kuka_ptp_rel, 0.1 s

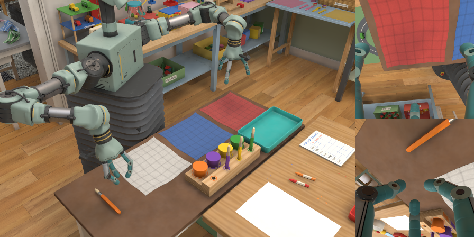R joints 55 104 -57 125 -120 81 91, 338 -519 138, 33 -7 -94, -1 100 -8, 33, tips 0 -24 147, 22 13 147, -22 12 147. L joints 105 42 -95 93 -117 115 -77, 517 231 204, 0 0 -100, 0 -100 0, 142, tips 0 82 147, 71 -41 147, -71 -41 147. Torso joints 262. Base. Camera 869 -1228 1009, -32 74 -59, 92 39 -1

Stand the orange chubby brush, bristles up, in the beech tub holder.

R: PTP_REL {A1 -0.73, A2 -0.61, A3 0.95, A4 -0.60, A5 -0.02, A6 3.06, A7 1.11}
R: GRIP(33.3)
